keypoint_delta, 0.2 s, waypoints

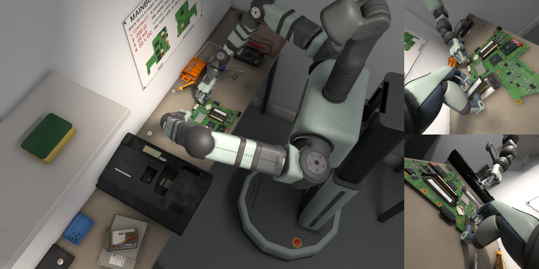R -34 1214 838, -19 94 -28, -56 -34 -76, 5, tips 15 27 89, 15 53 92, 5 37 63, -9 34 56. L -102 1164 686, 0 100 0, -30 0 -95, 15, tips 14 -20 91, 15 -57 92, 6 -37 54, -8 -35 48. Base. Camera 1971, -3 87 49, 100 4 0

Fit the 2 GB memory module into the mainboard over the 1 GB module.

R501503501502501502497498495t501499502i500500500m500500500r500500500 L540497528504499515498499486t500497499i500505498m500500500r500500500 B500500500
